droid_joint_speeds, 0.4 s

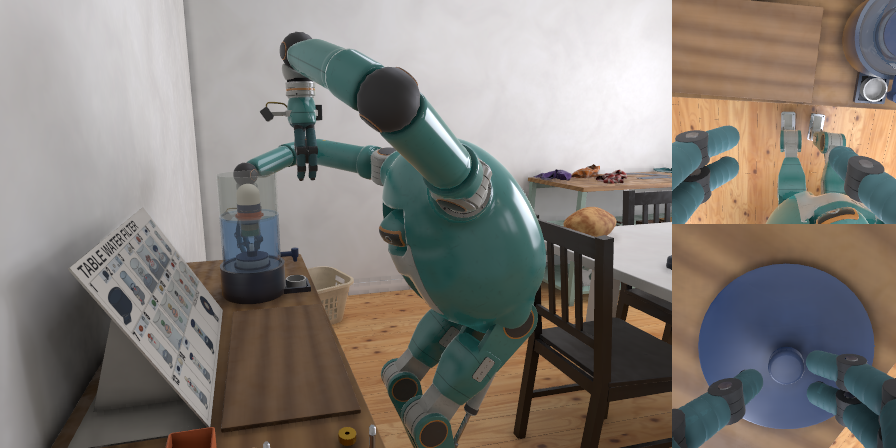R joints 109 78 -85 102 97 -78 105, 523 -273 57, 0 1 -100, 53 -85 0, 28, tips 0 -23 145, 12 23 146, -12 23 146. L joints 142 71 -70 106 -54 108 -15, 400 152 342, -1 0 -100, 1 -100 0, 59, tips 0 39 145, 12 -37 146, -12 -38 146. Torso joints 381. Base. Camera 515 1054 438, -19 -95 -23, -98 20 -2

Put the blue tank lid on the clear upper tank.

[-0.09, -0.04, -0.02, -0.02, -0.07, 0.09, 0.01, 0.78, 0.000, 0.000, -0.001, 0.000, -0.001, 0.000, 0.000, -0.002, 0.000, 0.00, 0.00, 0.00, 0.00, 0.00, 0.00, 0.00, 0.53, 0.000, 0.000, 0.000, 0.000, 0.000, 0.000, 0.000, 0.000, 0.000, 0.000, 0.000, 0.000, 0.000]
